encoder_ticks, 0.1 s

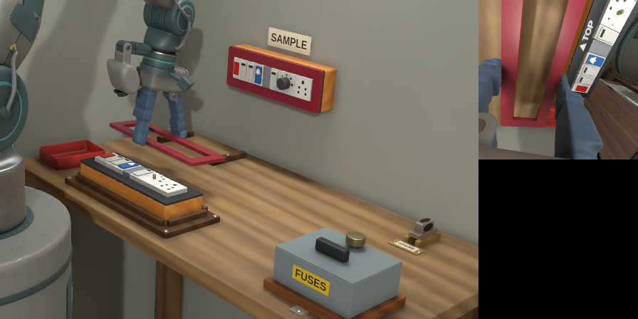R joints -42 32 107 6 53 -75, 368 336 90, -21 -7 -98, -90 -38 22, 84. Torso joints 139. Camera -10 -1122 581, 35 88 -33, 93 -35 7
1568,2407,3269,2120,2647,1195,84,139

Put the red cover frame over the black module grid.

1592,2333,3396,2123,2619,1161,75,139
